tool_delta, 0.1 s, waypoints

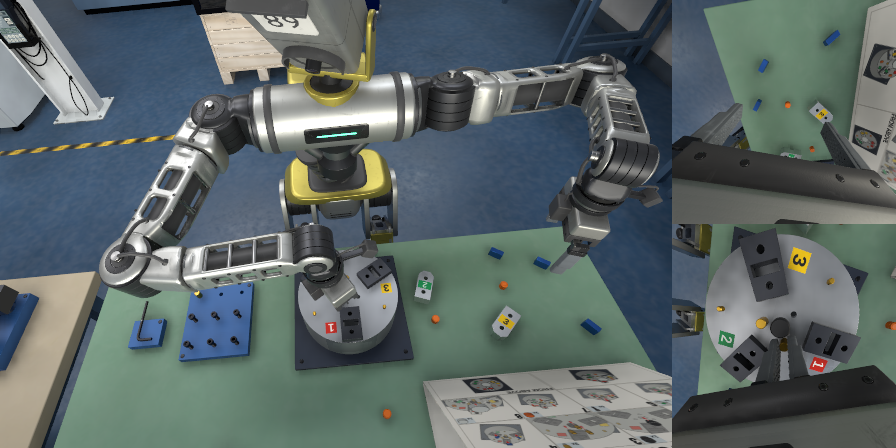R -33 644 288, 12 99 9, 57 0 -82, 12. L 392 575 356, 0 100 0, -28 0 -96, 110. Base. Camera 757, -5 81 58, 100 6 0

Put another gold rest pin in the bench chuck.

R500500500500500500508 L500500500500500500500 B500500500
